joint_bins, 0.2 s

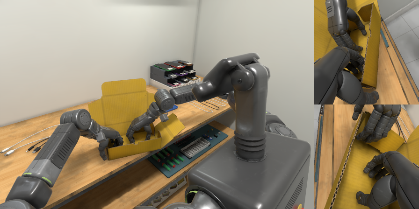R joints 117 32 -100 105 90 -48 18, 519 -3 837, 0 0 -100, 53 85 0, 42, tips 15 22 124, 21 80 125, 4 77 125, -13 79 122, -27 81 109. L joints 98 49 -72 99 108 -73 -33, 513 141 856, -1 -1 -100, -14 99 0, 52, tips 15 -13 124, 21 -80 125, 4 -80 125, -12 -82 122, -27 -83 109. Torso joints 135. Base. Camera -29 392 1384, 66 -59 -47, -66 -75 3

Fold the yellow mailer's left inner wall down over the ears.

128 128 128 128 128 128 128 98 127 124 129 128 128 128 128 128 128 128 128 128 128 128 128 128 118 130 110 136 114 102 126 128 124 128 128 130 128 128 129 128 128 127 128 128 128 128 128 128 128 128
